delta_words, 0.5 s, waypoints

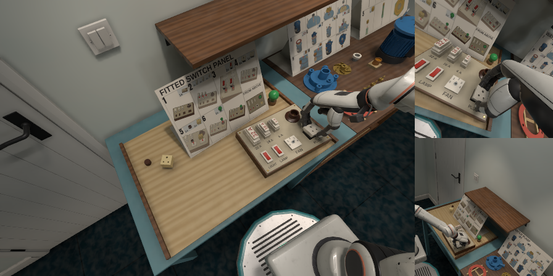R 348 620 398, -5 99 -12, -45 8 89, 42, tips 22 34 176, 34 97 178, 9 97 178, -14 61 79, -31 59 72. Base. Camera 701, -8 85 51, 100 9 0

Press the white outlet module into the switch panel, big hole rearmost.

R left 3 down 8 near 7 tipaway 9 tipright 2 close 15t503534490i498483495m499484494r500500500l501500501 B500500500
